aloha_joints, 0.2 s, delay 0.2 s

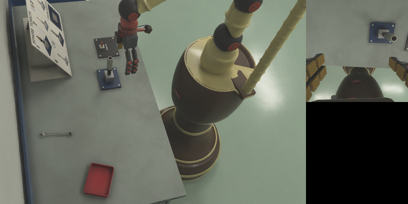R joints 7 -3 20 104 1 58 -3, 500 -50 290, -1 2 -100, -8 -100 -2, 126. Torso joints 247. Base. Camera 932 759 1432, -33 -43 -84, -90 42 14
[0.120, -0.045, 0.356, 1.815, 0.025, 1.021, -0.052, 0.95, 0.247, 0.000, 0.000, 0.000]

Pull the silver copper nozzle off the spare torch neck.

[0.311, 0.017, 0.358, 1.757, 0.007, 1.019, -0.154, 0.53, 0.247, 0.000, 0.000, 0.000]
